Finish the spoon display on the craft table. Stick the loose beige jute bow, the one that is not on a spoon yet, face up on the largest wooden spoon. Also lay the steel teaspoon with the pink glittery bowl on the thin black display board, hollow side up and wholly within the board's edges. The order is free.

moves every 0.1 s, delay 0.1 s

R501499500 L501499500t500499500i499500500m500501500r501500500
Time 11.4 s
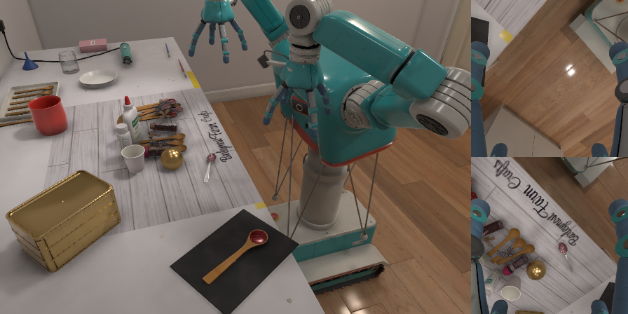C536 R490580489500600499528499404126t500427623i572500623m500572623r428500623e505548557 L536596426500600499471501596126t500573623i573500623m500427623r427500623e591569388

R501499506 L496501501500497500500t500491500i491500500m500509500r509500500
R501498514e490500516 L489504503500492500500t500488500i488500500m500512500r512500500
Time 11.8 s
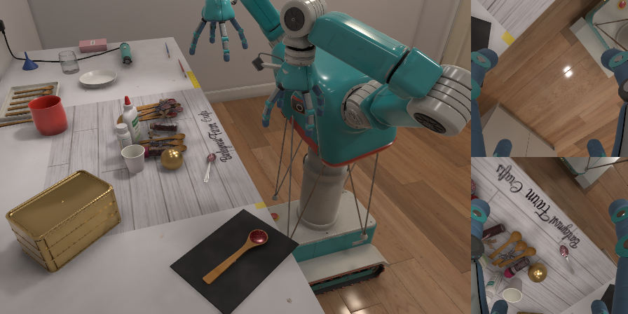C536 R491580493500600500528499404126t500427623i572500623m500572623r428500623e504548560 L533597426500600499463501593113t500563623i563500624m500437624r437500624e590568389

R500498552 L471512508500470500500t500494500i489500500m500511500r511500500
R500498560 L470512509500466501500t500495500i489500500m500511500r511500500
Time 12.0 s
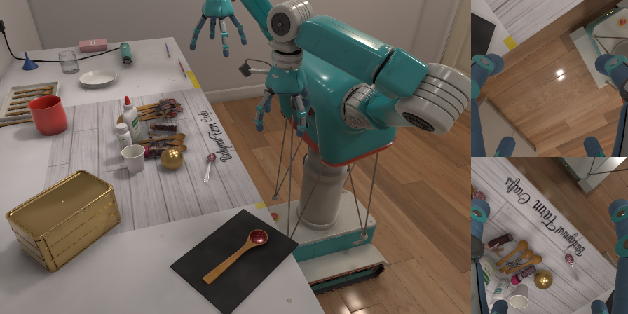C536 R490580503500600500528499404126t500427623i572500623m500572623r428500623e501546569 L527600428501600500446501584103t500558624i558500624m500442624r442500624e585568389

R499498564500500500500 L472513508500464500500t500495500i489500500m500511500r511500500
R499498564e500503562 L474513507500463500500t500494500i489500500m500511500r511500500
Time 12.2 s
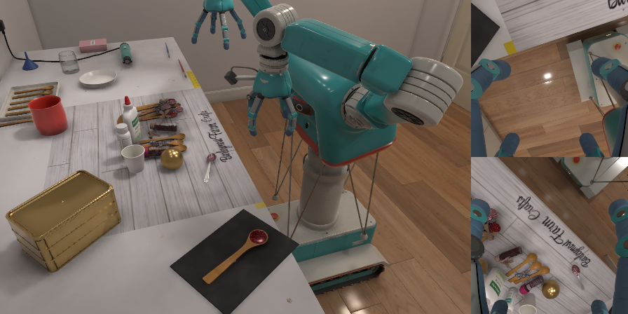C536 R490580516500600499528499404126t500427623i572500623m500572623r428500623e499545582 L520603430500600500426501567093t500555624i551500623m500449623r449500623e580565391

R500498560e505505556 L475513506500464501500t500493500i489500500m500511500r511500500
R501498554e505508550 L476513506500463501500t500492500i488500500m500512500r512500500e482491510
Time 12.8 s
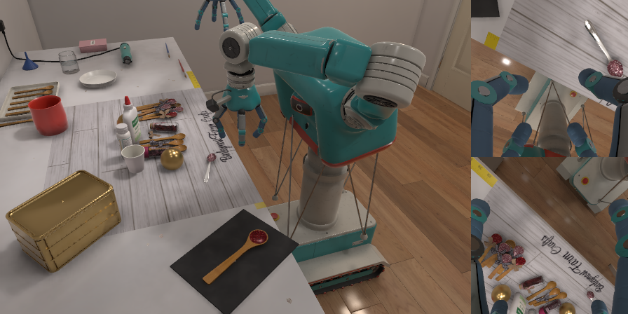C536 R490580546501600499528499404126t500427623i572500623m500572623r428500623e500550613 L504613434501600500400501491060t500542624i532500624m500468624r468500624e567561397

L475523507499464501500t500487500i494500500m500506500r506500500
L474526507500466500500t500487499i495500499m500505499r505500499
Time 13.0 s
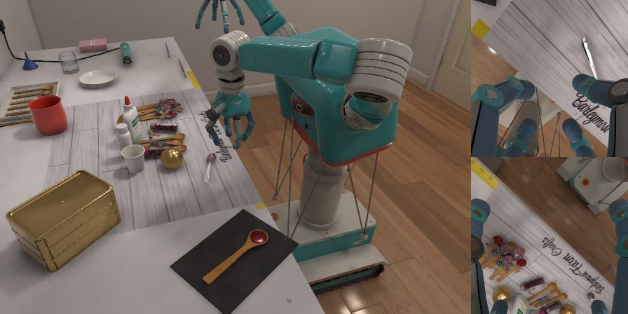C536 R490580547501600499528499404126t500427623i572500623m500572623r428500623e501550614 L499617436500600500407500464046t500534624i525500624m500475624r475500624e562560399

L473528507500474500500t500496499i493500498m500507498r507500498
L474530507500485501500t500490496i481500492m500519492r519500492
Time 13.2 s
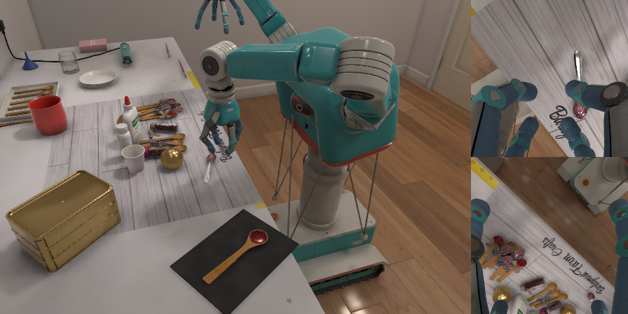C536 R490580547501600499528499404126t500427623i572500623m500572623r428500623e501550614 L493623437501600500418500443037t500527623i524500623m500476623r476500623e557560402

L480525506500495501500t500498499i498500499m500502499r502500499e478505510
L487519504t500490497i490500495m500510495r510500495
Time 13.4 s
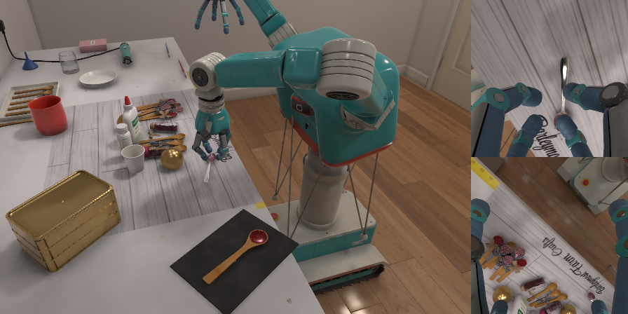C536 R490580547501600499528499404126t500427623i572500623m500572623r428500623e501550614 L488630439500600500422500437025t500523622i515500620m500485620r485500620e551561405

L493510503t500501502i509500504m500491504r491500504
Lt500499500i499500500m500501500r501500500
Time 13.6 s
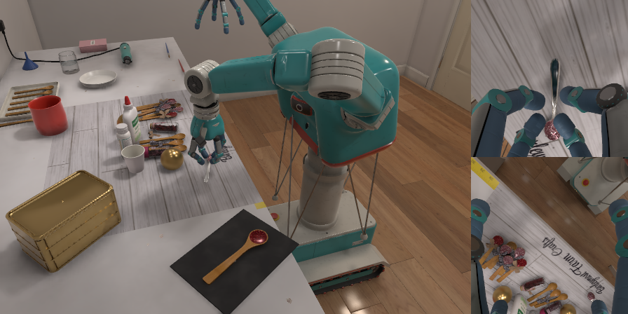C536 R490580547501600499528499404126t500427623i572500623m500572623r428500623e501550614 L485634439500600500423500437020t500520621i514500619m500486619r486500619e547562406

Lt500494497i491500496m500509496r509500496
Lt500501501i505500502m500495502r495500502
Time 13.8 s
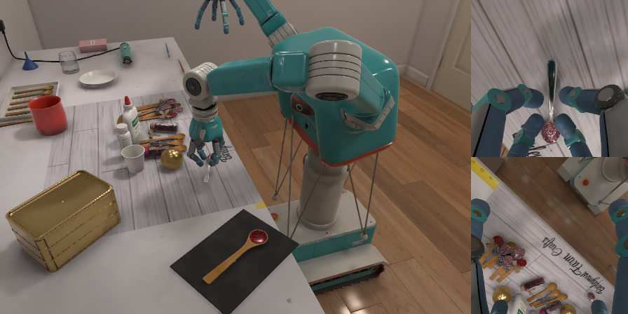C536 R490580547501600499528499404126t500427623i572500623m500572623r428500623e501550614 L485634439500600500422500437023t500521622i516500621m500484621r484500621e546562407

hold
L501499500
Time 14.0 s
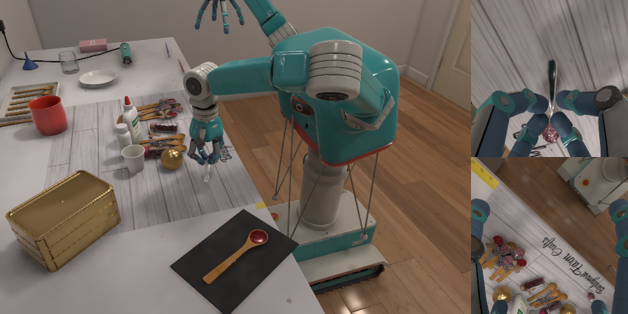C536 R490580547501600499528499404126t500427623i572500623m500572623r428500623e501550614 L485634439500600500422500437018t500518621i513500620m500487620r487500620e546562407

R501498500
R502497500 L502498500
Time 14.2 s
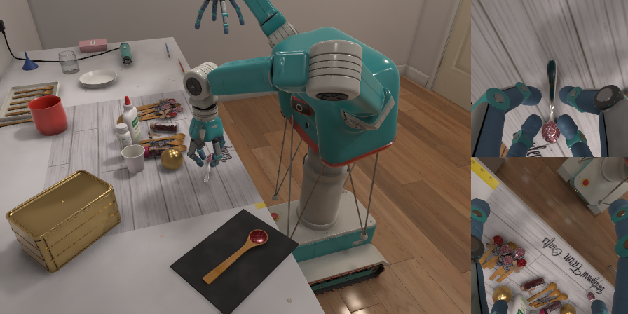C536 R490580547501600499528499404126t500427623i572500623m500572623r428500623e501550614 L485634439500600500422500437028t500521623i520500623m500480623r480500623e546562407

hold
hold
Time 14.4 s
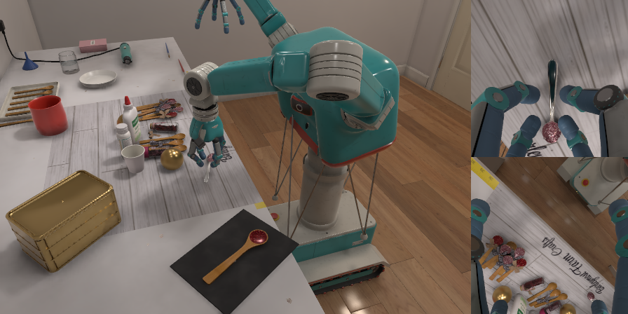C536 R490580547501600499528499404126t500427623i572500623m500572623r428500623e501550614 L485634439500600500422500437029t500522623i521500623m500479623r479500623e546562407

hold
L499504500
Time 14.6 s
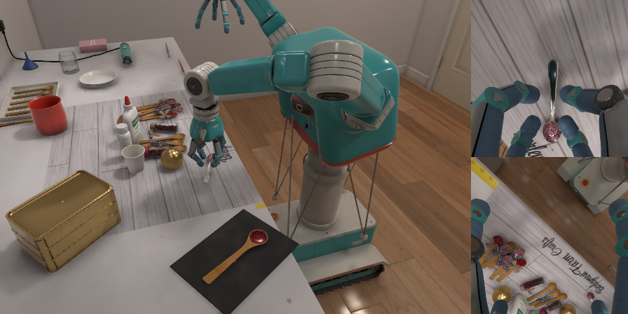C536 R491580547501600499528499404126t500427623i572500623m500572623r428500623e501550614 L485634439500600500422500437029t500522623i521500623m500479623r479500623e546562406

L498509499500499500500
L499513499
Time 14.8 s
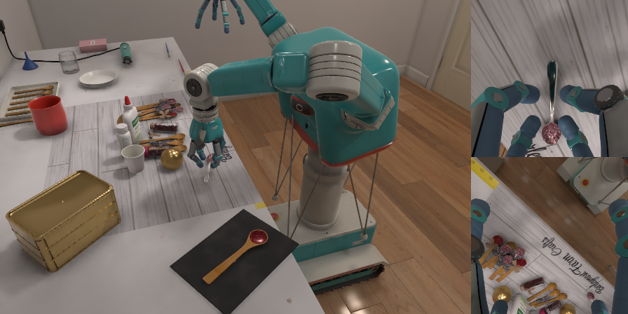C536 R491580547501600499528499404126t500427623i572500623m500572623r428500623e501550614 L485636439500600500422500437029t500522623i521500623m500479623r479500623e546563406

L500513500
L500511500
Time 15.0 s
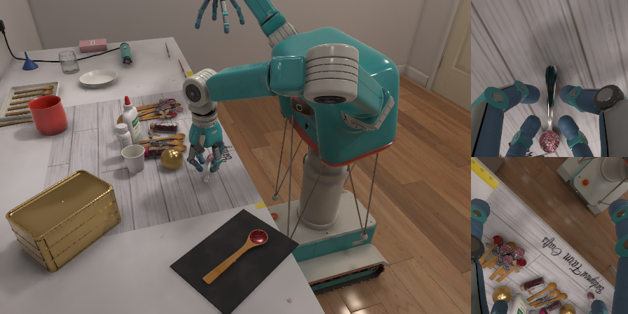C536 R490580547501600499528499404126t500427623i572500623m500572623r428500623e501550614 L484639439500600500423500436029t500522623i521500623m500479623r479500623e545564406

L500508500
L501506500
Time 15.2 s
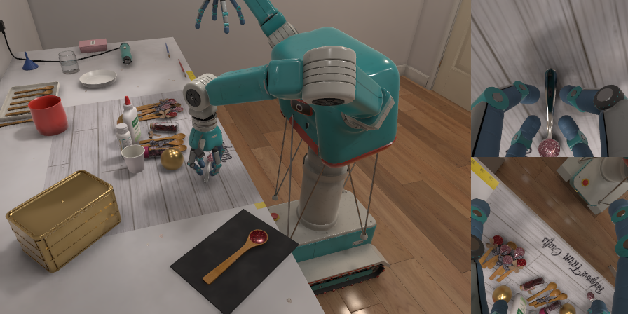C536 R491580547501600499528499404126t500427623i572500623m500572623r428500623e501550614 L484641439500600500423500436029t500522623i521500623m500479623r479500623e544565406

L501505500
hold
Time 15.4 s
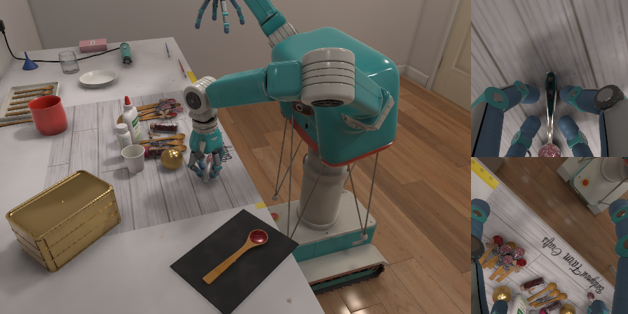C536 R491580547501600499528499404126t500427623i572500623m500572623r428500623e501550614 L484643439500600500423500436029t500522623i521500623m500479623r479500623e543565406

hold
L501499501
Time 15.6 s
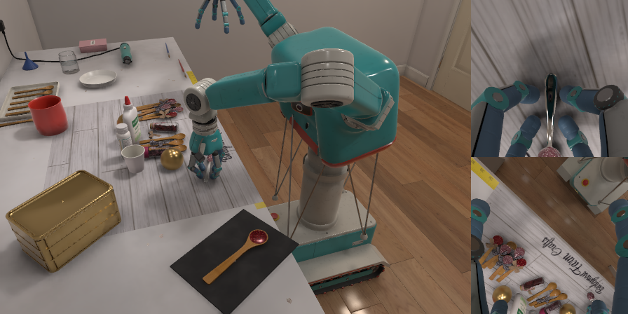C536 R491580547501600499528499404126t500427623i572500623m500572623r428500623e501550614 L484643439500600500423500436029t500522623i521500623m500479623r479500623e543566406

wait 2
L501500500
L501502500
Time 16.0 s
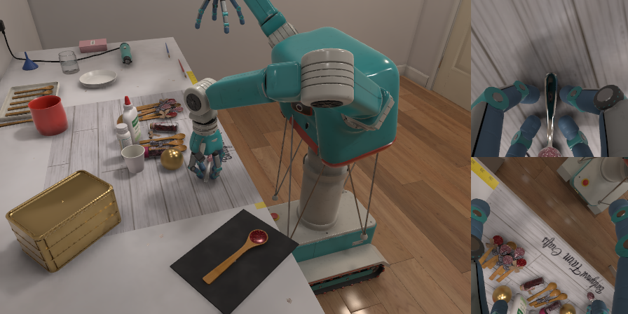C536 R491580547501600499528499404126t500427623i572500623m500572623r428500623e501550614 L484644439500600500423500436029t500522623i521500623m500479623r479500623e543566406

hold
hold
Li501500500m500499500r499500500
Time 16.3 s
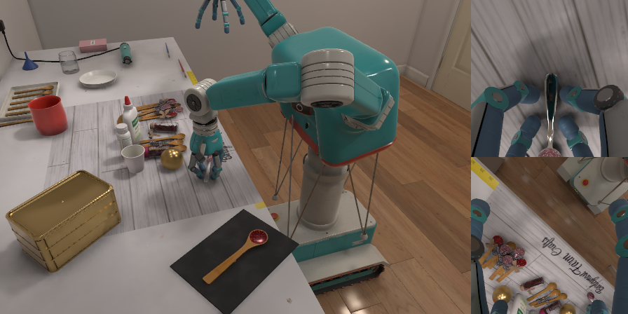C536 R491580547501600499528499404126t500427623i572500623m500572623r428500623e501550614 L484644439500600500423500436029t500522623i521500623m500479623r479500623e543566406

hold
Lt500496500i496500500m500504500r504500500
L500498504
L500495507t500496500
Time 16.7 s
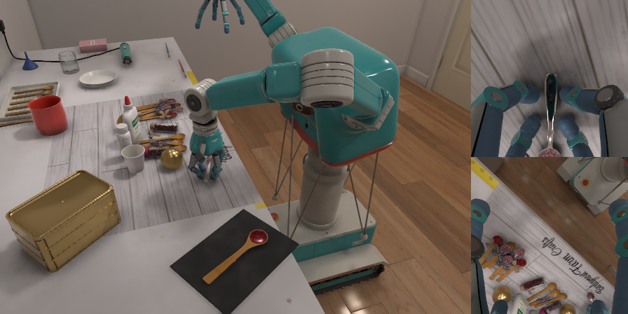C536 R491580547501600499528499404126t500427623i572500623m500572623r428500623e501550614 L484644439500600500423500436029t500521623i521500623m500479623r479500623e543566406

L500495506t500496500i495500500m500505500r505500500
Lt500496500i495500500m500505500r505500500
